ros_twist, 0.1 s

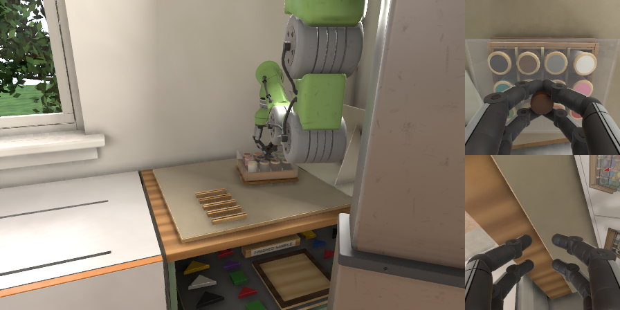R 709 -52 81, 22 20 -96, -27 95 14, 24, tips 18 -20 147, 18 20 147, -18 20 147, -18 -20 147. L 519 365 110, 1 0 -100, -43 90 -1, 0, tips 19 5 146, 18 -6 146, -18 -6 146, -18 5 146. Base. Camera -550 173 494, 90 27 -35, 29 -96 1

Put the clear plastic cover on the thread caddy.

right_twist: {linear: {x: 0.000, y: 0.000, z: 0.000}, angular: {x: 0.00, y: 0.00, z: 0.00}}
right_gripper: {position: 0.023}
right_thumb: {thumb_x: 0.000, thumb_y: 0.000, thumb_z: 0.000}
right_index: {index_x: 0.000, index_y: 0.000, index_z: 0.000}
right_middle: {middle_x: 0.000, middle_y: 0.000, middle_z: 0.000}
right_ring: {ring_x: 0.000, ring_y: 0.000, ring_z: 0.000}
left_twist: {linear: {x: -0.003, y: 0.002, z: -0.015}, angular: {x: 0.00, y: 0.00, z: 0.00}}
left_gripper: {position: 0.000}
left_thumb: {thumb_x: 0.000, thumb_y: 0.000, thumb_z: 0.000}
left_index: {index_x: 0.000, index_y: 0.000, index_z: 0.000}
left_middle: {middle_x: 0.000, middle_y: 0.000, middle_z: 0.000}
left_ring: {ring_x: 0.000, ring_y: 0.000, ring_z: 0.000}
cmd_vel: {linear: {x: 0.000, y: 0.000}, angular: {z: 0.00}}
